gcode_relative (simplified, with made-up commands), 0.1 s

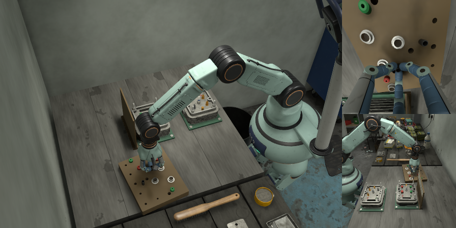R 562 37 50, -1 0 -100, 83 -56 -1, 7, tips 0 -13 146, 8 5 146, -11 6 146. Base. Camera 791 885 1287, -24 -64 -73, -94 34 1

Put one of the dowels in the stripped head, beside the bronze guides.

G91 G1 X0.0 Y0.0 Z0.0 A0.0 B0.0 C0.0 S0.0
